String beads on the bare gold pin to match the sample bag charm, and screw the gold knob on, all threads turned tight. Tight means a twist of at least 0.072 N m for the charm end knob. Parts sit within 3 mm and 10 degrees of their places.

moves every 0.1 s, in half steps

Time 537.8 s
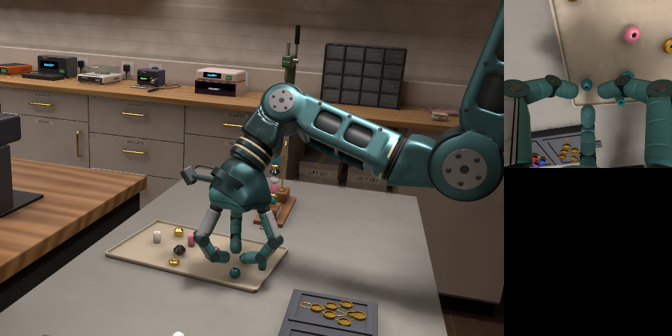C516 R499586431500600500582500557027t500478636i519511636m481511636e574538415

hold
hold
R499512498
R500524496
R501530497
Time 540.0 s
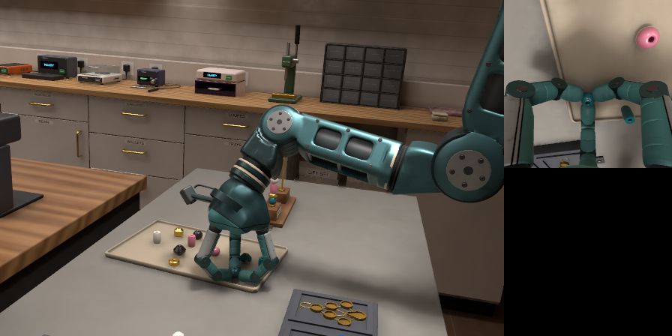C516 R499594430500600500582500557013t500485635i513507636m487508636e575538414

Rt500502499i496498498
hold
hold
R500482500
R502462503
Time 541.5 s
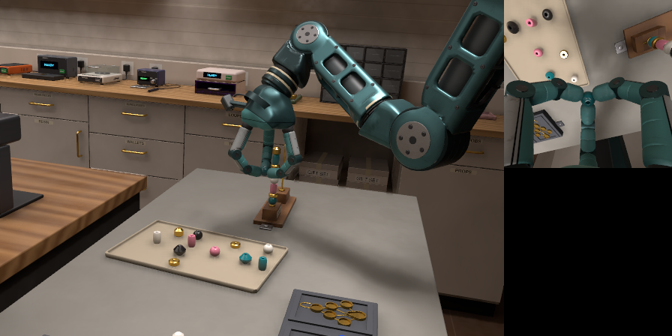C516 R510561470500600500591500542013t500485635i513508636m487508636e566533432

R523444590502512499500
R524446592500512500500
R523450595500512500500
R524456596502512499500
R526472600502510499500
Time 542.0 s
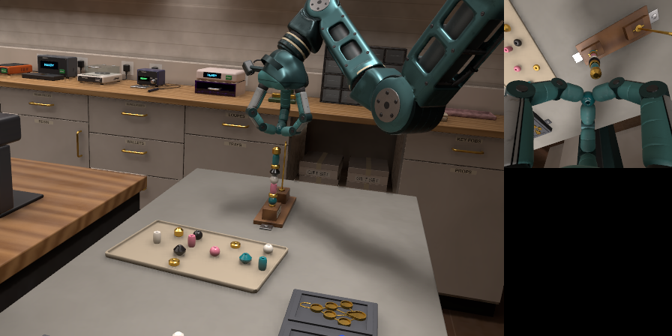C516 R516548496500600500595500531013t500485635i513508636m487508636e562524450

R527486602500508500500
R526496603500506500500
R524502596502506499500
R519504574
R512502550502504499500
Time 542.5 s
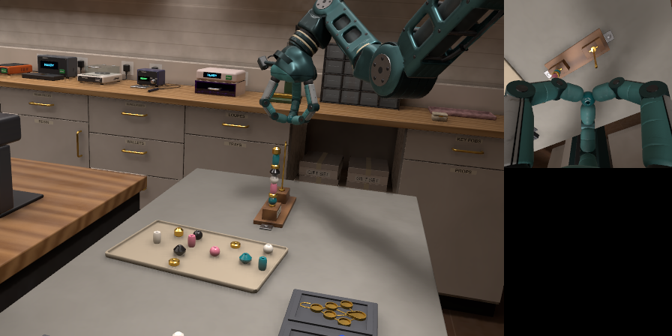C516 R523548520500600499596500526013t500485635i513508636m487508636e563513466

R507500524i496497497m503497498
R501500506
hold
hold
hold
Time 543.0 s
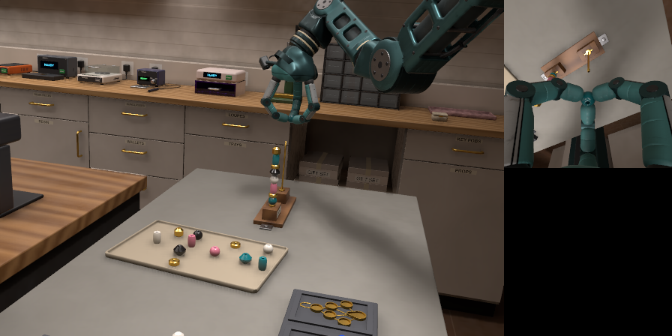C516 R523548522500600500597500526013t500485635i513507636m487508636e563511468

R497516504
R495530507
R492536509
R491532508i497497498m503497498
R496520505i497497498m503497498
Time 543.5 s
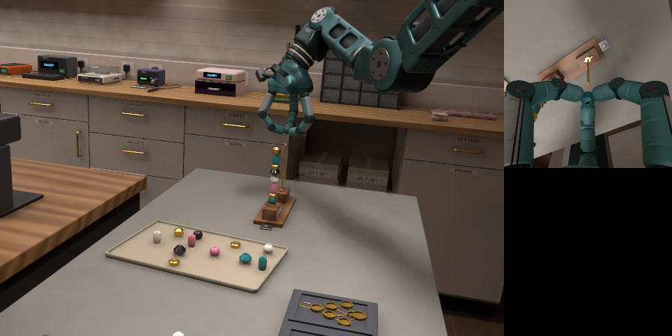C516 R521555523501600500597500526013t500485635i513508636m487508636e563510468

R498506501501500502500i497497498m503497498
R500500500i497496498m503497498
Ri497496498m503496498
Ri497496497m503496497
R500508500i497496497m503496497
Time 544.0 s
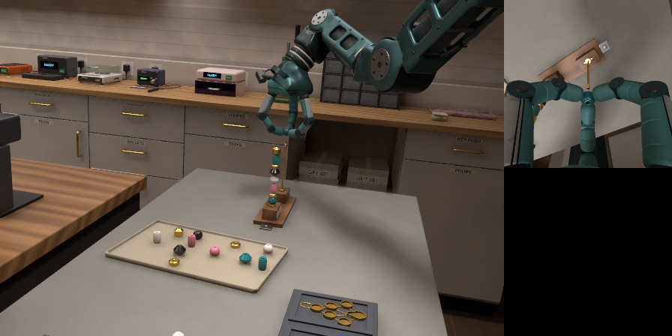C516 R521556524500600500597500526013t500485635i513507636m487508636e563511468

R498514501i497496497m503496497
R498516501i497497498m503496498
R500516500i497497498m503496498
R500514500i497497498m503496498
R500516500i497496498m503496498
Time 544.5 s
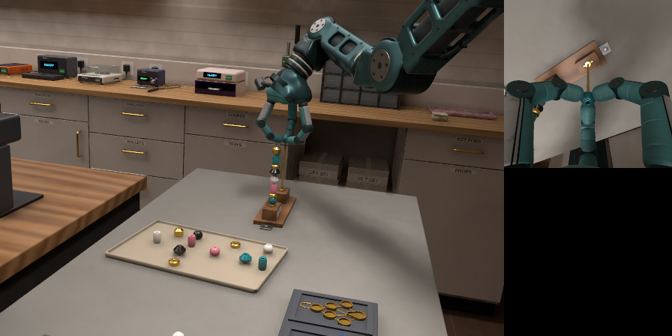C516 R521560524500600500597500526013t500485635i513507636m487508636e563511468

R500524500i497496498m503496498
R499534498i497496497m503496497
R499544498i497496497m503496497
R502552499i497496497m503496497
R502552499i497496498m503496498
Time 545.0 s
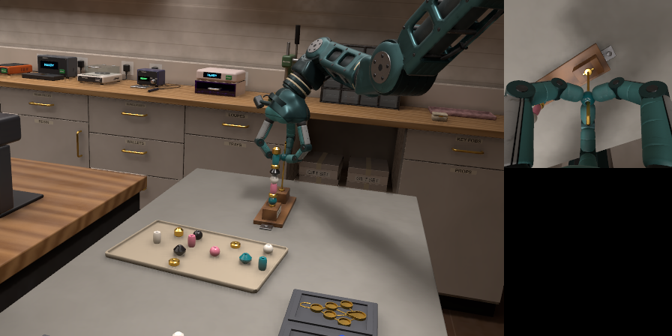C516 R521571524500600500597500526013t500485635i513507636m487508636e563512467

R500548500i497496498m503496498
R500538500i497496498m503496498
R500524500i498497498m502497498
R500510500t500501499i499499499m501499499
Rt500499500i501500500m499500500
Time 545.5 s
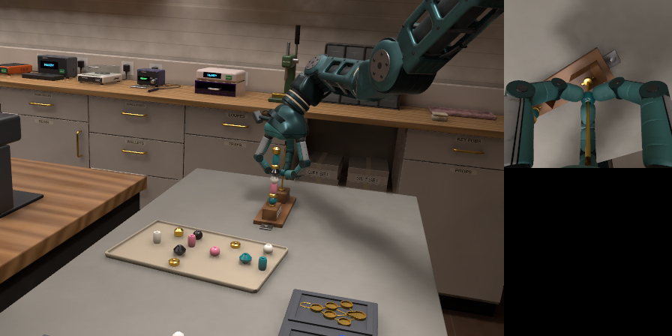C516 R521578524500600500597500526014t500485635i513508636m486508636e563511468

Rt500498500i501501500
Rt500498500i502501500m498501500
Rt500497500i502501500m498501500
Rt500497500i503502500m497502500
Rt500497501i503502500m497502500
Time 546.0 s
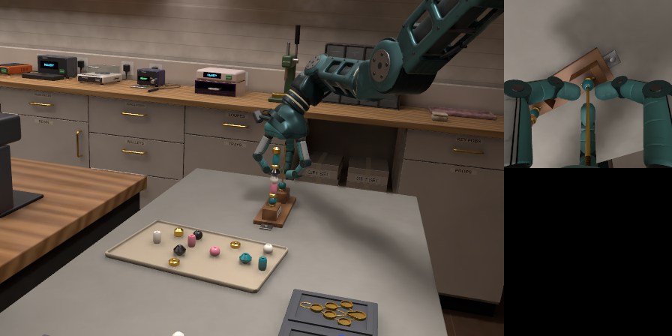C516 R521578524500600500597500526021t500481635i516509636m484510636e563511468

hold
hold
Rt500499500
Rt500499500
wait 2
R500478500
R500454500
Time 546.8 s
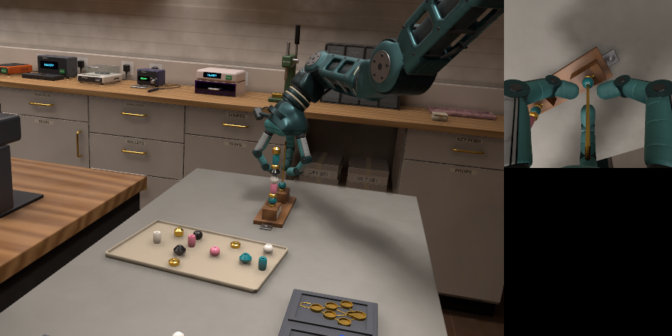C516 R521575524500600500597500526025t500479636i518510636m482511636e563511468

R500430500
R499412498
R495402491
R492412477499498498500
R481446446499496498500
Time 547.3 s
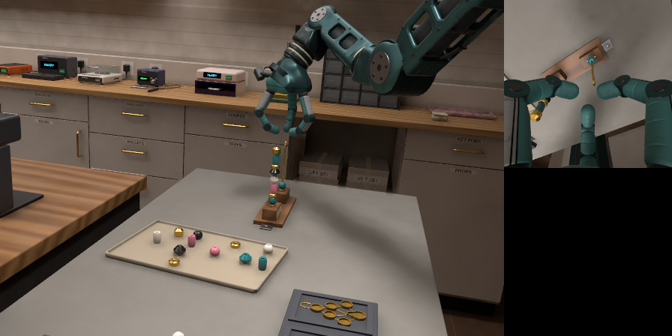C516 R520552520500600501596500526025t500479636i518510636m482511636e563512467

R471482415500494500500
R466500402500494500500
R464502399497494499500
R465500401497494499500
R467502404500494500500
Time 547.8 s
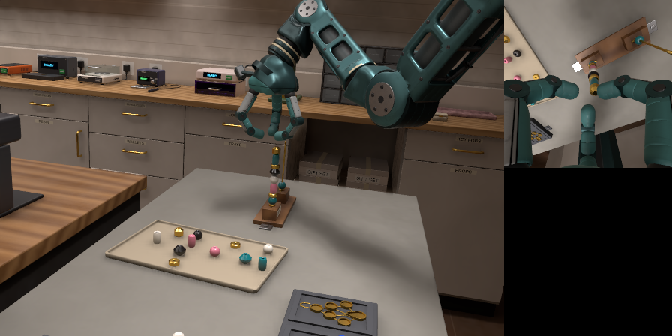C516 R510552494500600500595500532025t500479636i518510636m482511636e560522452

R467512404500492500500
R467524409498492501500
R470544418498492501500
R476566429498492501500
R480580440500492500500
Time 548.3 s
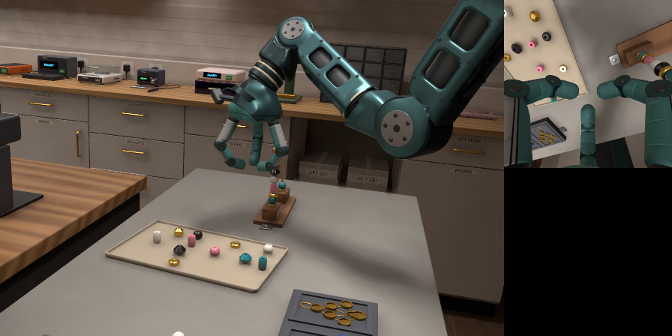C516 R503563472500600500592500539025t500479636i518510636m482511636e561530436

R481586446500492500500
R481584451498492501500
R483578454498492501500
R487560464
R492540474501496502500
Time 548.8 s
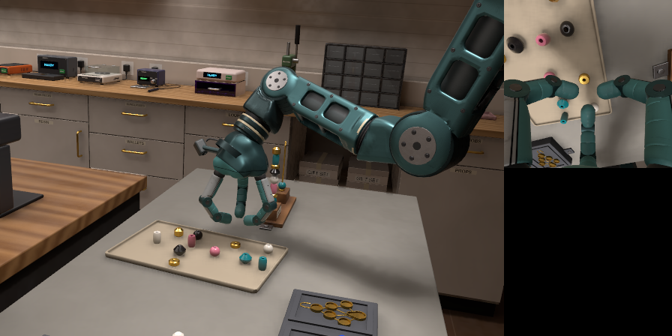C516 R498583460500600500590500544025t500479636i518510636m482511636e565534427

R496520489
hold
hold
hold
R500514500
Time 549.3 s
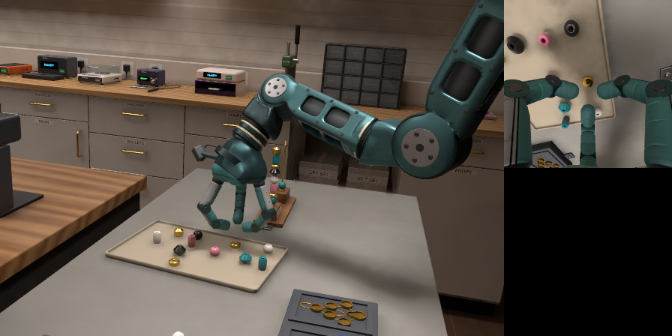C516 R498585459500600500589500545025t500479636i518510636m482511636e566534426

R500528500
R502534499
R502534499
R500530500
R500522500
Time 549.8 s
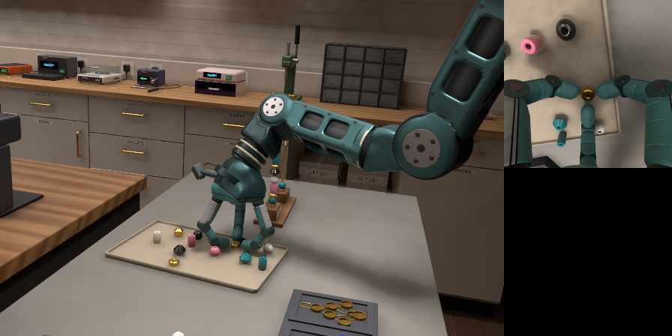C516 R498594459500600500589500545025t500479636i518510636m482511636e566534426

R500510500
R502506499
hold
Rt500503500i499500502m502499500
Rt500505500i497499501m504498500
hold
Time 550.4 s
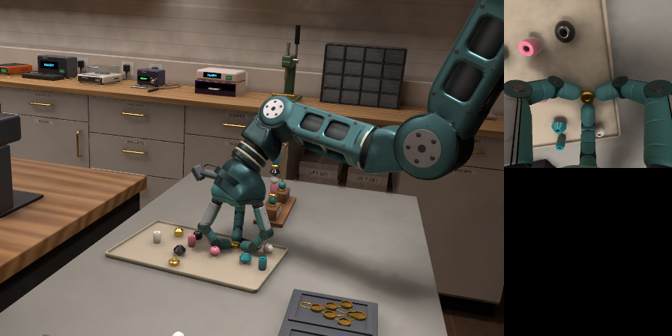C516 R498594459499600501589500545019t500482636i515509635m484509636e566534426

Rt500504500i497498501m504498500
Rt500504500i497498501m504498500
Rm504498500
Rt500499500i501500501m501500500
Rt500501498i498499498m503498497
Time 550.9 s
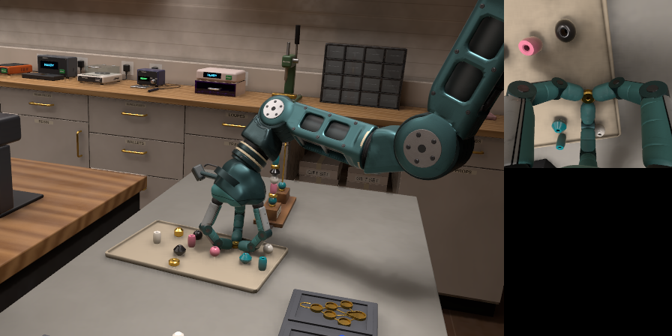C516 R498594459499600501589500545014t500484637i513508636m486508637e566534426

Rt500503497i496498497m505497496
hold
hold
R502484499
R500464500t500503499
R501446506499502498500
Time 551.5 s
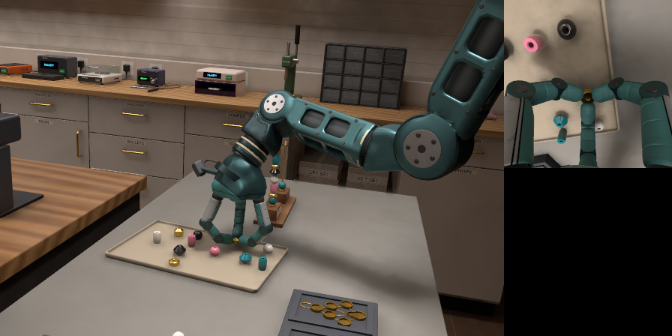C516 R498590459500600500589500545013t500485635i512507635m487507636e566534426

R505434513499504498500
R509420525500506500500
R513410536500508500500
R515404542500510500500
R514404545499510498500
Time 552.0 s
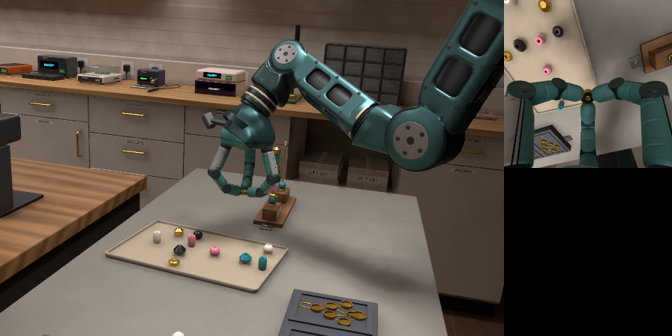C516 R501568466499600500592500540013t500485636i512507635m487507636e563533431

R517406550499510498500
R519416558500510500500
R526444575500508500500
R533474591499506498500
R536496601499506498500
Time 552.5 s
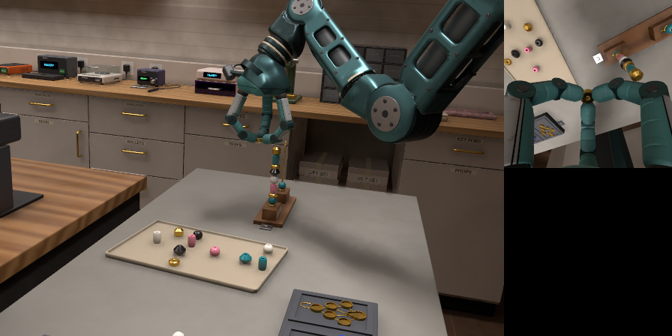C516 R507550485500600500595500532013t500485636i512507635m487507636e559526445

R536510601500506500500
R536516601
R535516599502504499500
R534514598502506499500
R533512591
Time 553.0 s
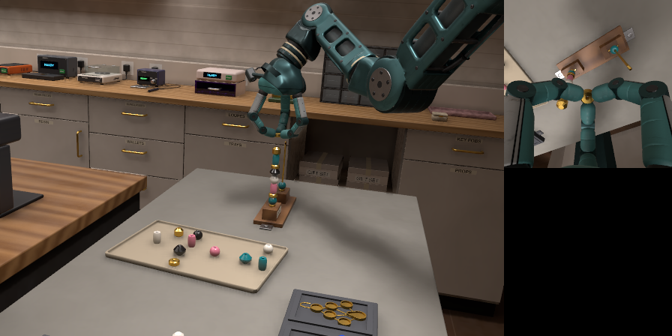C516 R517554512500600499596500527013t500485636i512507635m487507636e562516461

R527510572503504501500
R516506548
R508504523
hold
hold
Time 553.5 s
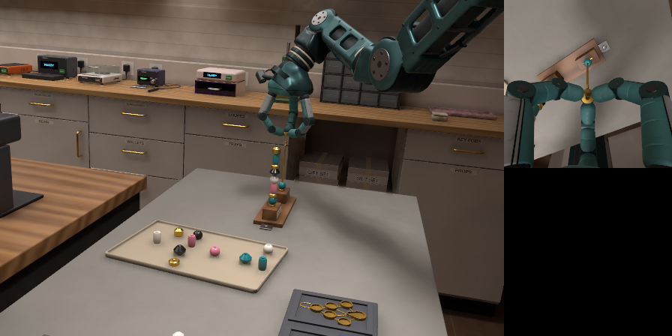C516 R521556524500600500597500526013t500485636i512507635m487507636e563510468

hold
R500500500503500501500
R500500500505500502500
R500502500508500502500
R499502498510500501500
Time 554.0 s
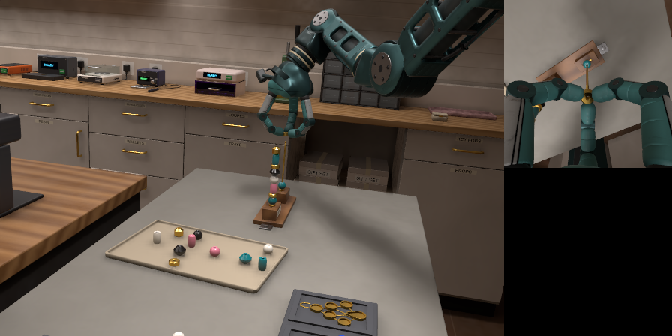C516 R521556524499600504597500526013t500485636i512507635m487507636e564512466

R499502498510500501500t500503498i497497498m504497498
R499502498508500502500
R500502500508500502500
R500502500508500502500
R499502498508500502500
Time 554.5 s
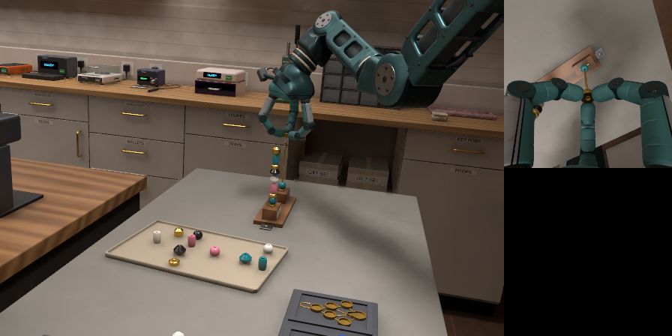C516 R521556524497599512597500526013t500485636i512507635m487507636e565516463

R499502498508500502500
R499504498507500501500
R500506500505500502500
R500510500
R500514500i497497497m504497498
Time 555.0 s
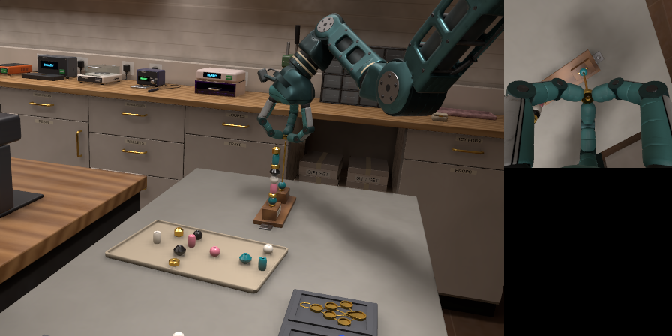C516 R521558524495598518597500526013t500485636i512507635m487507636e566519460

R500514500i497497497m503497498
R500516500i497497497m503497498
R500524500502500499500i497497497m504497497
R500532500i497497497m504497497
R500542500i497497497m503497497
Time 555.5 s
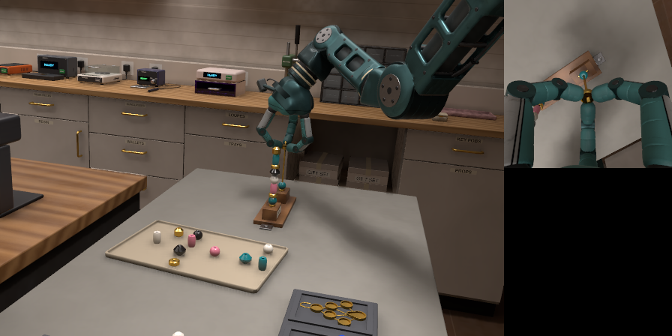C516 R521564524496598518597499526013t500485636i512507635m487507636e566520459

R502552499i497497498m503497498
R502556499i497497498m503497498
R500550500i497497498m503497498
R500538500i497497497m503497498
R499526498t500502499i498497498m503497499
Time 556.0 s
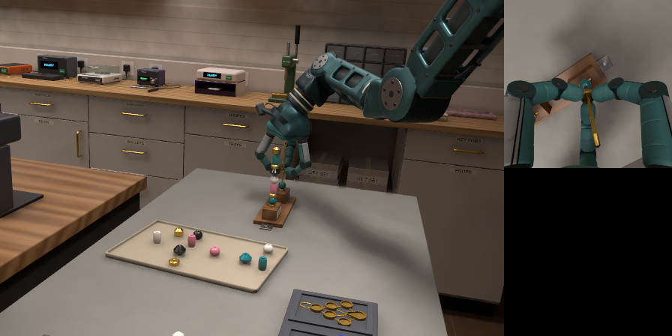C516 R521577524496598518597499526013t500485636i512507635m487508636e566521457

R499512498t500501499i499499499m501499499
R500502500t500499500i501500500m499500500
Rt500498500i501501500m499501500
Rt500497500i502501500m498501500
Rt500497500i503502500m497502500
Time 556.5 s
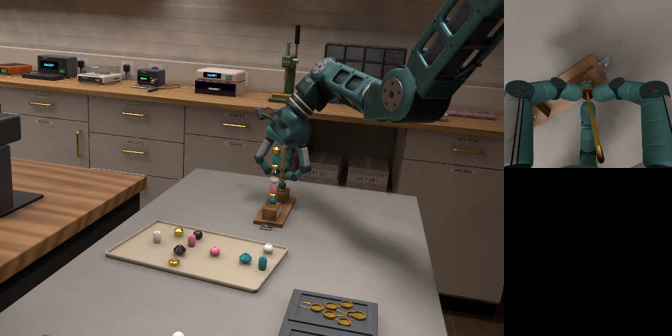C516 R521578524496598518597499526015t500483636i513508635m486508636e567521457

Ri503502501
hold
Rt500499501
hold
hold
R500478500
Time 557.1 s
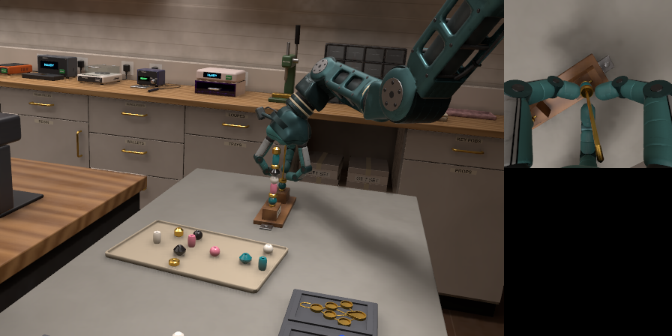C516 R521578524496598518597499526021t500481637i516509636m483510636e567521457

R500454500
R500428500
R500410500
R500400500
R496404493497498499500
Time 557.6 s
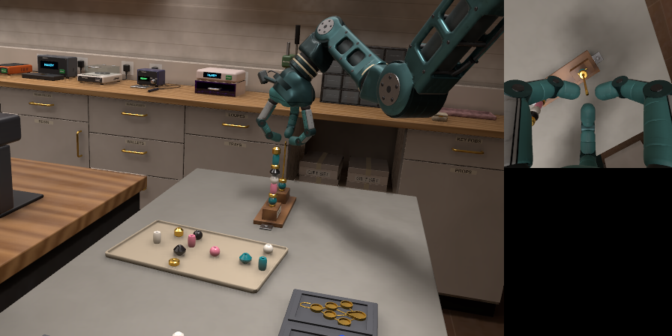C516 R521556524496598519597499526021t500481637i516509636m483510636e566519459

R481430470497488499500
R462462441498476497500
R451488422497468495500
R445498414495466496500
R444508412495466496500
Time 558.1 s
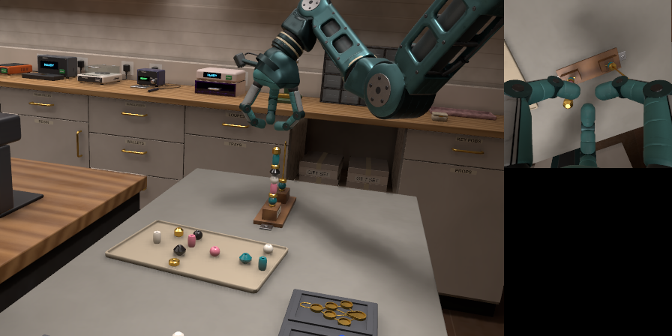C516 R510548506494599515587497549021t500481637i516509636m483510636e560520456

R446516416495466496500
R457522432495466496500
R468526447495466496500
R468534451496466497500
R468540451496466497500
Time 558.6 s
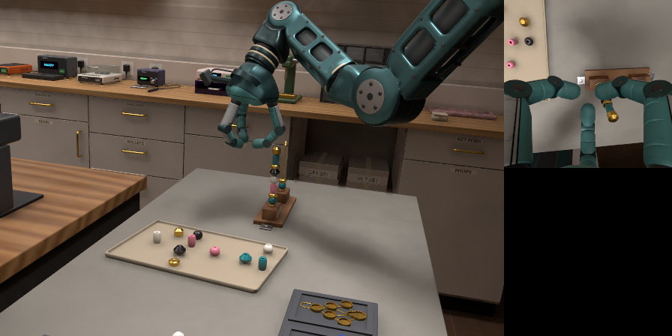C516 R499556489494599510567496574021t500481637i516509636m483510636e554521449

R470542450495464496500
R467542450495464496500
R467544450498466497500
R468544451498466497500
R470544450495464496500
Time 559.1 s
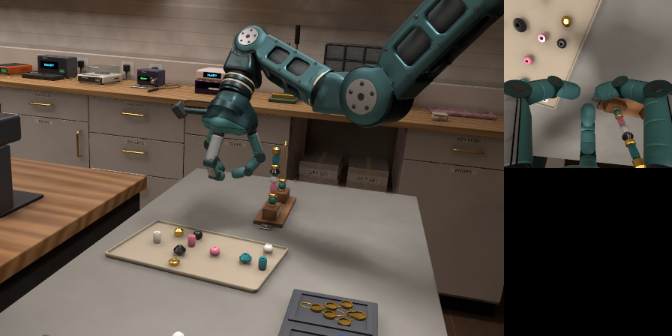C516 R490568475496600505539497592021t500481637i516509636m483510636e548521445

R467544450495464496500
R467546450496466497500
R467544450496466497500
R470542450498466497500
R472538454498468497500
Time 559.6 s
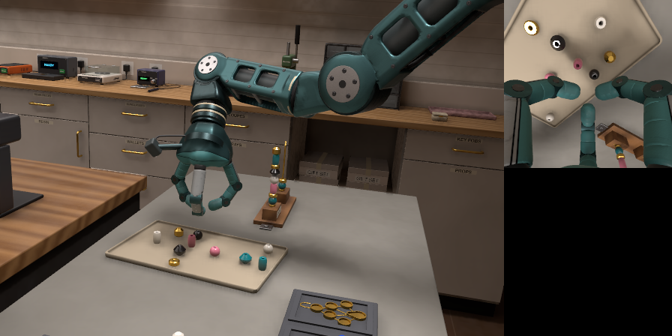C516 R482580461499600501507499600021t500481637i516509636m483510636e539516442

R479530466496476497500
R485520477497484499500
R491510489500492500500
hold
hold
hold
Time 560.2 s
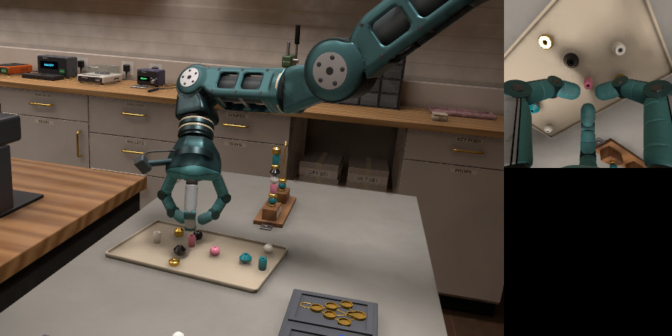C516 R479584457500600500496500600021t500481637i516509636m483510636e534512441

R501512502
R500526500
R500532500
R500532500
R498526501
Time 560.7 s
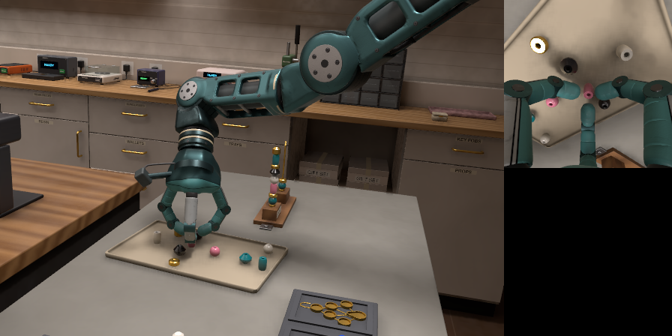C516 R479590457500600500496500600021t500481637i516509636m483510636e531509443

R500520500
R500510500
hold
hold
Rt500504499i498499500m502499500
Rt500506499i496498500m504498500
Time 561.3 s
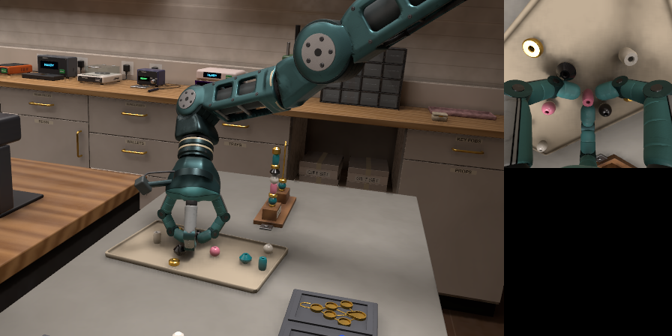C516 R479593457500600500496500600021t500481637i516509636m484509636e529506444

Rt500505500
Rt500504500i496498500m504498500
Rt500504500i496498500m504498500
Rt500499500i500500501m501500500
Rt500500499i498499498m503499498
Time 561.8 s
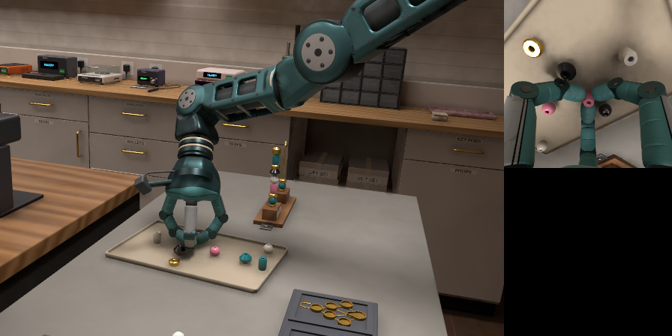C516 R479593457500600500496500600011t500487637i512507637m487507637e529506444

Rt500502497i495497495m505497495
Ri495497496m505497496
Rt500504498
hold
hold
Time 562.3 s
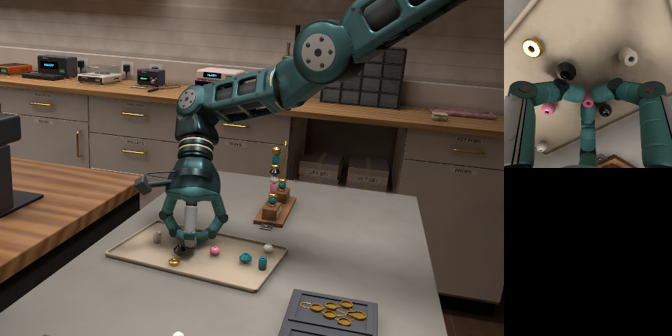C516 R479593457500600500496500600010t500487635i511507635m488507635e529506444

R500488500500506500500
R498472501500514500500
R500454500500522500500
R502440499500528500500
R502432499500534500500
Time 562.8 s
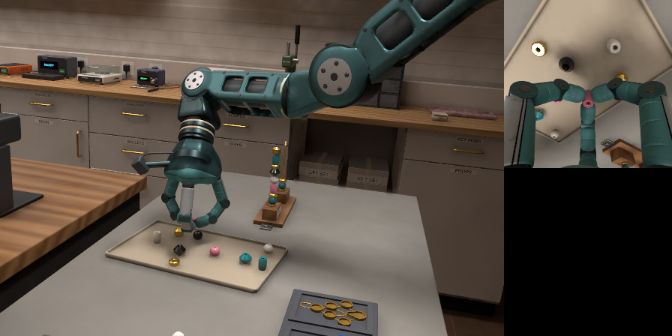C516 R479583457500600500511500599010t500487636i511507635m488507636e536515440

R502426499499536498500
R500426500499536498500
R500426500500536500500
R502428503500536500500
R505432509500536500500
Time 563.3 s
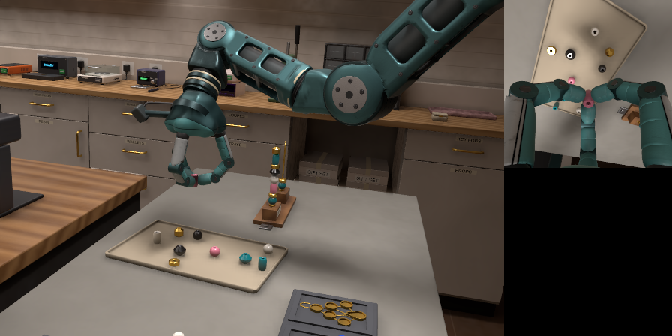C516 R479563457500600500544500590010t500487636i511507635m488507636e541520438

R515442523500536500500
R526454543500536500500
R541472564500534500500
R551488582500530500500
R556500588499526498500
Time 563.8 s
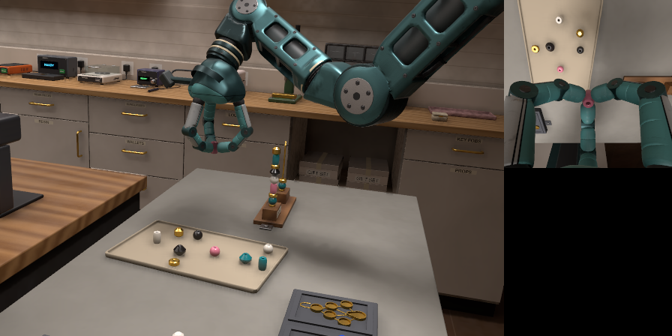C516 R487553471500600500570500571010t500487636i511507635m488507636e547520444

R556502588499526498500
R556502588500526500500
R555502589501526502500
R556502588502524499500
R556502588502524499500
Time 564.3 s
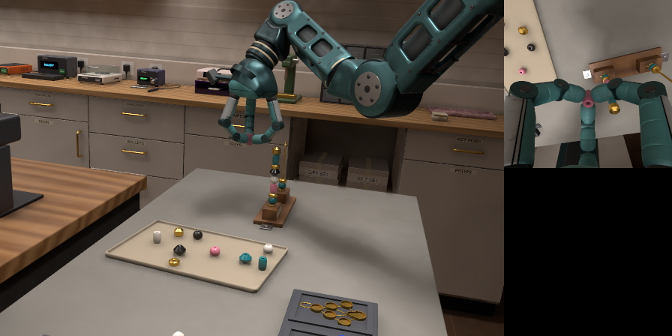C516 R503554495500600499585500552010t500487636i511507635m488507636e554518454

R555502589502526499500
R555502589502526499500
R554502584500524500500
R550500577500522500500
R539500561502518499500
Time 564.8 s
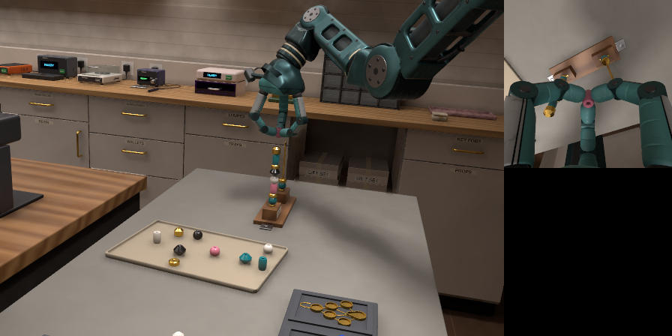C516 R518554518500600499595500532010t500487636i511507635m488507636e561512466

R526500543502512499500
R514500520502506499500
hold
R499500498
hold
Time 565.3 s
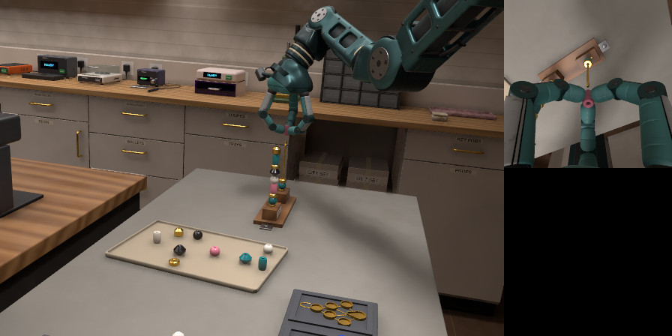C516 R521554524500600500597500526010t500487636i511507635m488507636e563510468

R500502500
R498508501
R497516499
R497518499
R499516498
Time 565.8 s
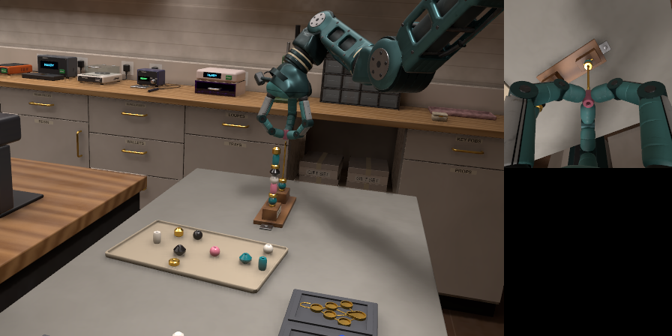C516 R521557524501600500597500526010t500487636i511507635m488507636e563510468

R500514500
R500516500
R500524500
R500534500
R500546500
